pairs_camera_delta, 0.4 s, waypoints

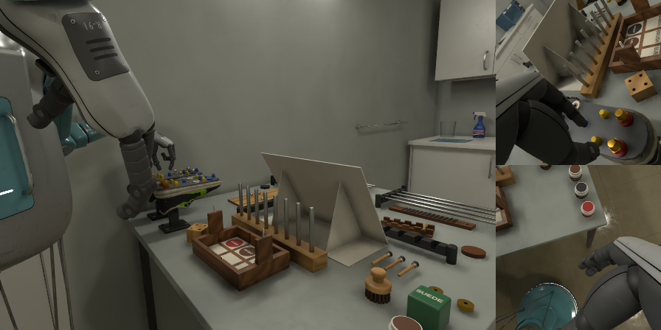R -152 -5 267, -55 58 60, 74 67 4, 96, tips 15 -12 123, 21 106 124, 4 106 125. L -306 6 1036, 5 98 18, -99 4 11, 14, tips 15 -26 124, 15 -67 125, 7 -43 74. Base. Camera 416, -4 -98 -18

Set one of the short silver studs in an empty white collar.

R: position x=+0 y=+0 z=+0 thumb thumb_x=+0 thumb_y=+0 thumb_z=+0 index index_x=+0 index_y=+0 index_z=+0 | L: position x=+14 y=-20 z=+9 rotation rx=-0.2 ry=-12.5 rz=-2.6 grip=+1 thumb thumb_x=+0 thumb_y=-1 thumb_z=+0 index index_x=+0 index_y=+1 index_z=+0 middle middle_x=+0 middle_y=+0 middle_z=-1 | base forward=+0 left=+0 turn_left=+0.0
